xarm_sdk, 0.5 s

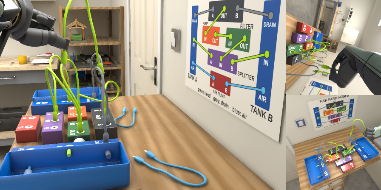R 618 -106 307, 81 46 -36, -45 89 12, 0, tips 23 47 130, 25 64 133, 8 54 75, -14 52 67. Base. Camera 631 -834 371, 22 94 -25, 97 -23 0
arm.set_servo_cartesian([617.5, -105.5, 306.7, 161.9, 68.1, -170.0])
arm.set_gripper_position(0)
arm.move_thumb(22.8, 47.2, 129.6)
arm.move_index(24.9, 63.5, 132.5)
arm.move_middle(8.3, 54.0, 75.4)
arm.move_ring(-13.8, 52.1, 67.5)
base.move(0.0, 0.0, 0.0)

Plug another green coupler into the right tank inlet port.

arm.set_servo_cartesian([615.8, -107.6, 305.1, 163.2, 68.1, -168.2])
arm.set_gripper_position(2)
arm.move_thumb(26.9, 72.0, 112.6)
arm.move_index(30.8, 38.5, 112.3)
arm.move_middle(8.3, 54.1, 75.4)
arm.move_ring(-13.8, 52.2, 67.5)
